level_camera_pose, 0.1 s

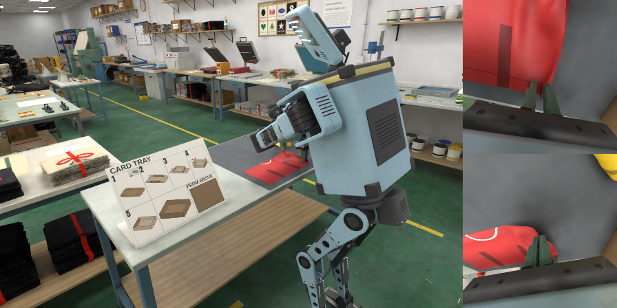R 273 623 1494, 19 93 -32, 78 5 62, 2. L 367 651 1394, -1 100 3, 73 -1 68, 14. Base. Camera 1474, -2 40 92, 100 5 0
R568656623519593468578505562002 L592663599499600503573499568014 B500500500

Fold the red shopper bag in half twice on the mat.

R568656623519593468578505562005 L593663600
